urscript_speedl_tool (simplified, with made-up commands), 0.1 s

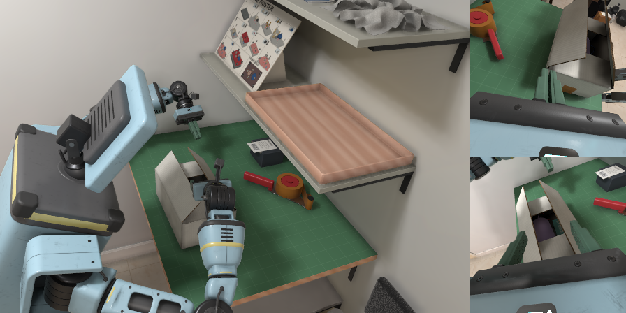R -34 798 977, -22 45 87, 97 0 25, 76. L -87 848 1327, 43 55 -72, -86 -1 -51, 2. Base. Camera 1861, 4 58 82, 100 -7 0

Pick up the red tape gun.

right: speedl(in_tool([0.090, -0.046, 0.181, -0.42, -0.05, 0.20]), a=5)
right: rq_move(0)
left: speedl(in_tool([-0.056, -0.206, 0.103, 0.30, -0.17, -0.19]), a=5)
left: rq_move(157)
set_base([0.000, 0.000, 0.00])
